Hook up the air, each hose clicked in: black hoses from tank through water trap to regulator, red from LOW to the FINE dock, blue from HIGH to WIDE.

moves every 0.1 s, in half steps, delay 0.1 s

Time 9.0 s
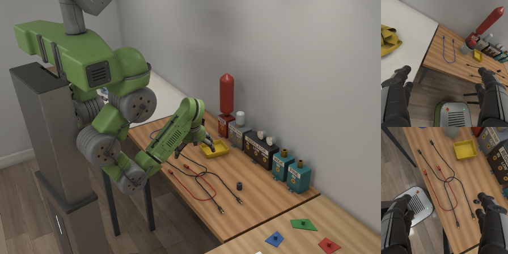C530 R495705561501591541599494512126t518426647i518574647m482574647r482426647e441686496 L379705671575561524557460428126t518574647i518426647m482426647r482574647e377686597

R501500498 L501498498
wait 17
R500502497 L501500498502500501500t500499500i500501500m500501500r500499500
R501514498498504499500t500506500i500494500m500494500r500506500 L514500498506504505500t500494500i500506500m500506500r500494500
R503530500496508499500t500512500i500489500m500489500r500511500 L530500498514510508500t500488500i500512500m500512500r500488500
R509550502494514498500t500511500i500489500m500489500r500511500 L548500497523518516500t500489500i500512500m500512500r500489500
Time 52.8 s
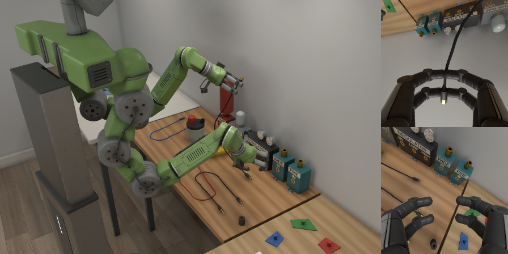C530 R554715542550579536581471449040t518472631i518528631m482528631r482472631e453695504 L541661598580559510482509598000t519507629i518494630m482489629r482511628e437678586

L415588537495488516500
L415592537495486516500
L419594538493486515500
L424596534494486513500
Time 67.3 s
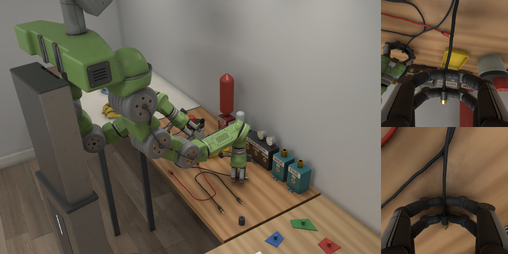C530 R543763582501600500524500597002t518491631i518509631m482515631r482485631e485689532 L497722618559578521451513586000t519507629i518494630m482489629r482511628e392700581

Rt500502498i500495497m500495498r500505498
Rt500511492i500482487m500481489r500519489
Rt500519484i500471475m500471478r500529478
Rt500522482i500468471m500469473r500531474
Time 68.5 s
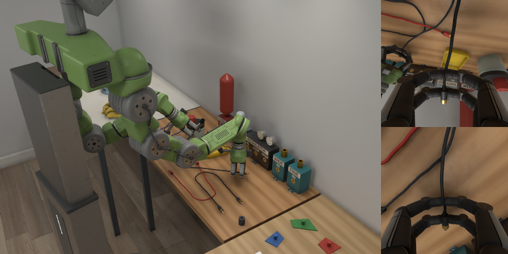C530 R543756582501600500524500597000t519493628i518507629m482512629r482489628e484689532 L497722618559578521451513586000t519507629i518494630m482489629r482511628e392700581

hold
hold
hold
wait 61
R494482501505498497500e489512491 L500494500498500499500
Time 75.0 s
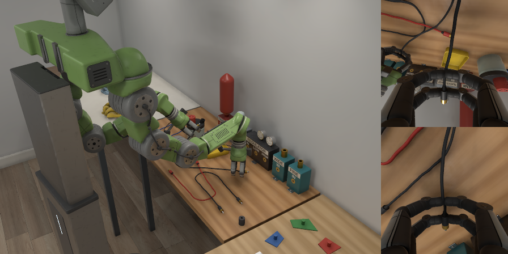C530 R543755582501600500524500597000t519493628i518507629m482512629r482489628e484688532 L497722618559578521451513586000t519507629i518494630m482489629r482511628e392700581

R488464503512494494500e489514491 L500486500e504496501
R478444505520490491500e464522469 L500478500
R473426509528488484500e454520461 L500474503501500498500
R464410510532484479500 L500470503500498497500
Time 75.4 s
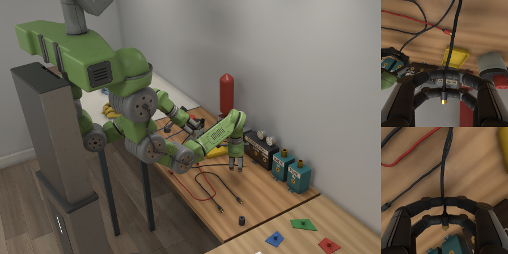C530 R540746584506599512518487598000t519493628i518507629m482512629r482489628e479691528 L497719618559578520451514586000t519507629i518494630m482489629r482511628e392699581

R460394515536482477500 L502466504
R459390516538480474500 L502466504500498497500
R462392516537482473500 L505464504
R466406514530484475500 L503470502
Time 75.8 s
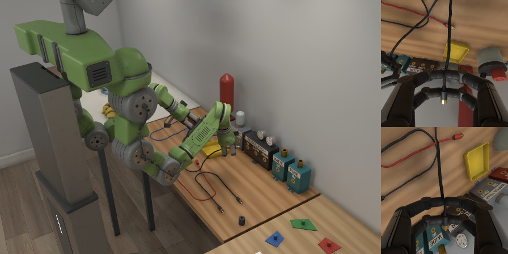C530 R532723588520590539501460592000t519493628i518507629m482512629r482489628e467695517 L498712619561577521451515586000t519507629i518494630m482489629r482511628e395698582

R471422510525486479500 L502476504500498500500
R480442509520490485500 L500482503
R485460506514494488500 L500486500
R492480504 L500492500
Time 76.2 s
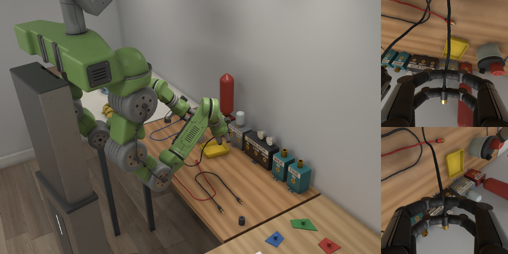C530 R527708590528578555487446583000t519493628i518507629m482512629r482489628e460696511 L499707620561577522450516585000t519507629i518494630m482489629r482511628e398697583

hold
R498498499
L498498499
hold
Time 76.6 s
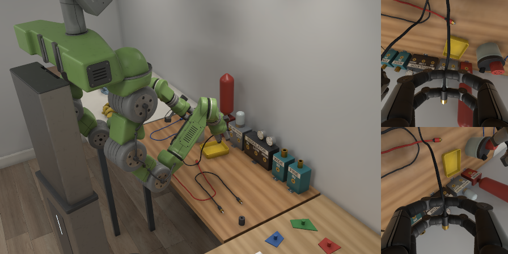C530 R527706591529577557485445582000t519493628i518507629m482512629r482489628e459696510 L499707620560577522450516585000t519507629i518494630m482489629r482511628e398697584

hold
L498498499
hold
L500498497
hold
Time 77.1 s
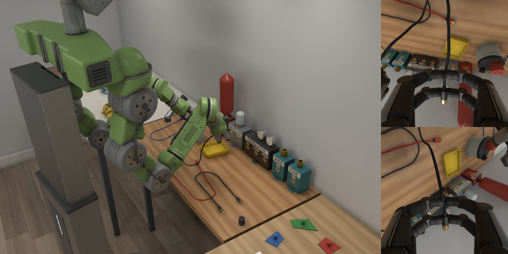C530 R527706591529577557485445582000t519493628i518507629m482512629r482489628e459696510 L499706620561577522450516585000t519507629i518494630m482489629r482511628e398697584

L498498499
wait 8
B501501499
B502502499
B503502499
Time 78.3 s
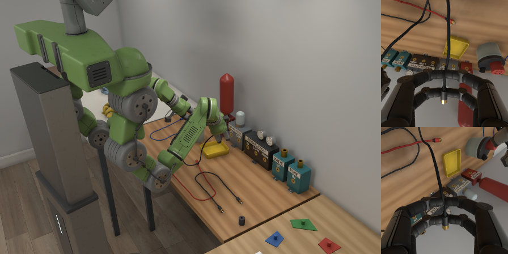C530 R527706590529577557485445582000t519493628i518507629m482512629r482489628e459696510 L499706620561577522450515585000t519507629i518494630m482489629r482511628e398697584

B503502498
B504503498
B504504498
B504504497
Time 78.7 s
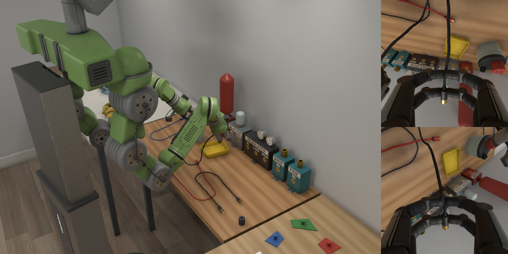C530 R528706592529577557486445582000t519493628i518507629m482512629r482489628e459696512 L500706621561577521450516585000t519507629i518494630m482489629r482511628e399697585

B505504497
B506504497
B506505497
B506505496
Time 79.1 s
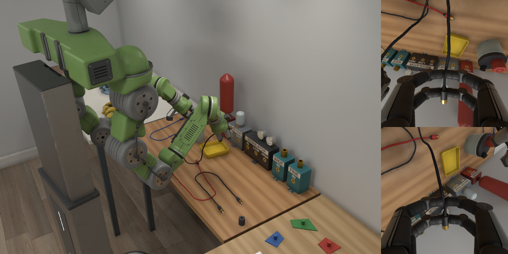C530 R529706593530577556486445582000t519493628i518507629m482512629r482489628e460696514 L501706623561577521451516586000t519507629i518494630m482489629r482511628e400697588

B506505496
B507506496
B507506496
B507506495
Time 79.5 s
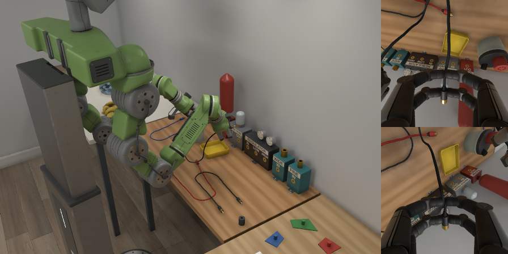C530 R530706595530577556487445582000t519493628i518507629m482512629r482489628e460696517 L503706625561577520452515586000t519507629i518494630m482489629r482511628e401697592

B508506495
B508507495
B508507496
B508507495
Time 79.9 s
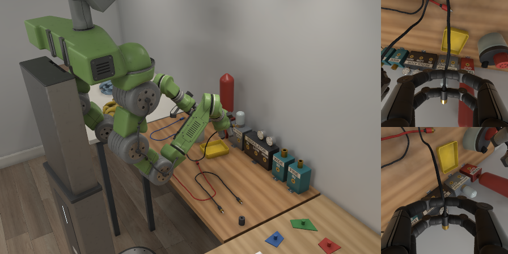C530 R532706598531577556488445583000t519493628i518507629m482512629r482489628e461696520 L505706628561577519453516587000t519507629i518494630m482489629r482511628e403697596

B509507495
B509507495
B508507495
B508507495
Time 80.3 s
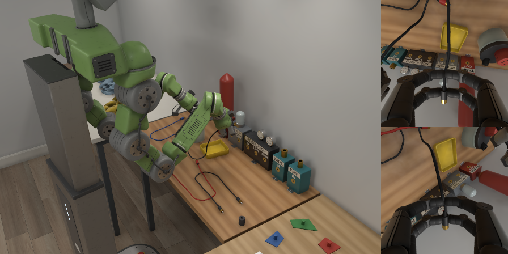C530 R534706601532577555490445583000t519493628i518507629m482512629r482489628e462696524 L508706631562577518455516588000t519507629i518494630m482489629r482511628e405697601

B508507495
B509507495
B508507495
B508506496
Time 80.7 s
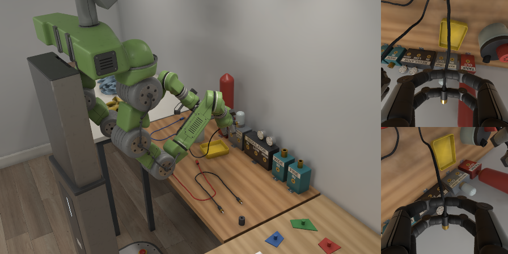C530 R536706603533577555491445583000t519493628i518507629m482512629r482489628e463696528 L510706634562577517456516588000t519507629i518494630m482489629r482511628e407697605

B508506496
B508506496
L498498499 B507506495
B507506496
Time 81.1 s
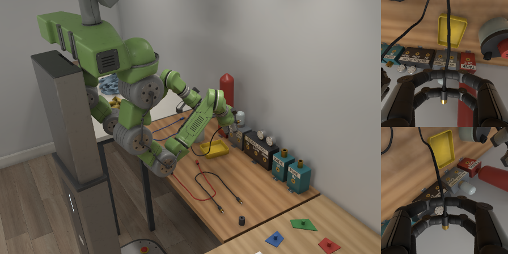C530 R538706606534577554492445583000t519493628i518507629m482512629r482489628e464696532 L513706637562577517457516589000t519507629i518494630m482489629r482511628e409697610

B507506496
B506505496
B506505496
B506505497
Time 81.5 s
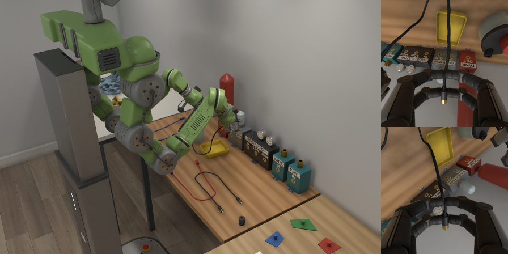C530 R540706608534577554493445583000t519493628i518507629m482512629r482489628e464696534 L515706640562577516458516589000t519507629i518494630m482489629r482511628e411697613

B505504497
B504503498
B504503498
B504503498
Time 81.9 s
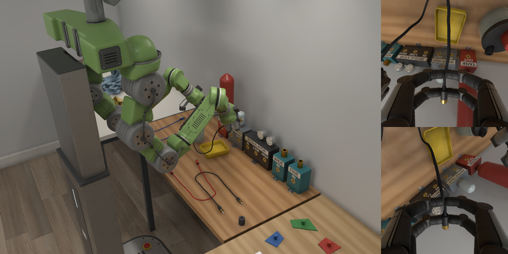C530 R541706610535577553494445583000t519493628i518507629m482512629r482489628e465696537 L516706641562577515459516590000t519507629i518494630m482489629r482511628e412697616

B503503498
Rt500518487 B502502498
Ri500471475 B502502499
hold
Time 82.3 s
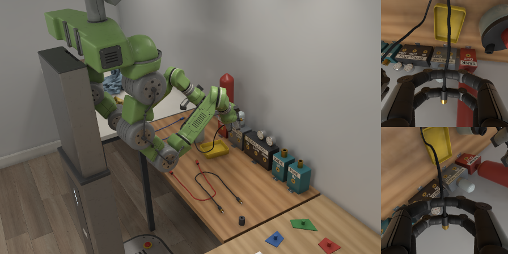C530 R542706610535577553494445583000t519495627i518505628m482512629r482489628e465696538 L517706642563577515459516590000t519507629i518494630m482489629r482511628e413697618

hold
B502502498
B511509493
B522518487
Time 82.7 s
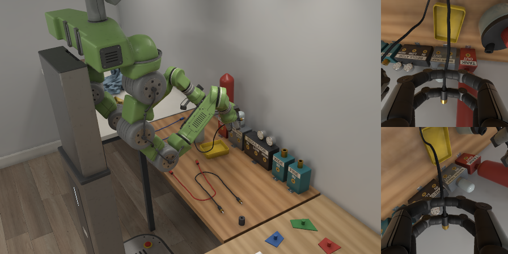C530 R542706611535577553494445583000t519495627i518505628m482512629r482489628e465696539 L518706643563577515460515590000t519507629i518494630m482489629r482511628e413697618

R501502508500500500500 B530524483
L503506515497500500500 B529524483
B521517488
hold
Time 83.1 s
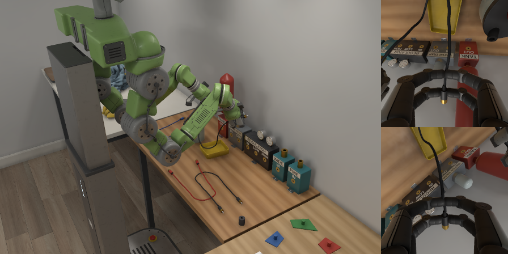C530 R548706619538577552498445583000t519495627i518505628m482512629r482489628e469696550 L525706652563577512464516592000t519507629i518494630m482489629r482511628e420697632

hold
hold
hold
hold
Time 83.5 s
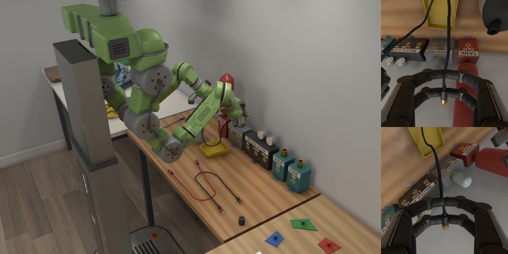C530 R549706619538576552499444583000t519495627i518505628m482512629r482489628e469696551 L527705652564576511465516592000t519507629i518494630m482489629r482511628e421697634

hold
L504504511
hold
hold
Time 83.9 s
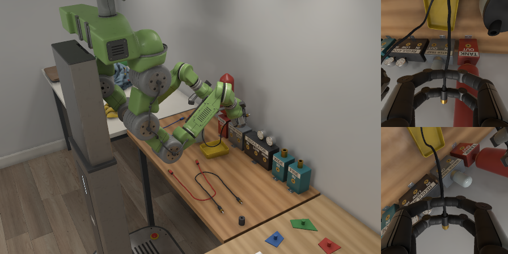C530 R550706620538577552499445583000t519495627i518505628m482512629r482489628e470696552 L527707654563577511464516592000t519507629i518494630m482489629r482511628e422697634

hold
hold
hold
hold
